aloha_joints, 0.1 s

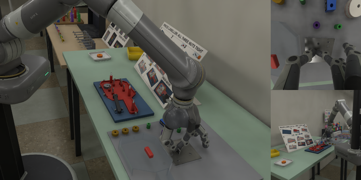R joints 10 47 -7 76 -6 64 -68, 725 -151 891, 9 5 -99, 86 50 10, 0, tips 0 -11 175, 30 96 176, 0 9 177, -30 94 176. Torso joints 719. Base. Camera 607 -769 1450, -6 86 -51, 99 12 9
[0.180, 0.815, -0.116, 1.319, -0.107, 1.110, -1.188, 0.00, 0.000, -0.011, 0.175, 0.030, 0.096, 0.176, 0.000, 0.009, 0.177, -0.030, 0.094, 0.176, 0.719, 0.000, 0.000, 0.000]

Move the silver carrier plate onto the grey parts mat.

[0.179, 0.814, -0.115, 1.322, -0.106, 1.106, -1.186, 0.00, 0.000, -0.012, 0.175, 0.030, 0.096, 0.176, 0.000, 0.009, 0.177, -0.030, 0.095, 0.176, 0.719, 0.000, 0.000, 0.000]
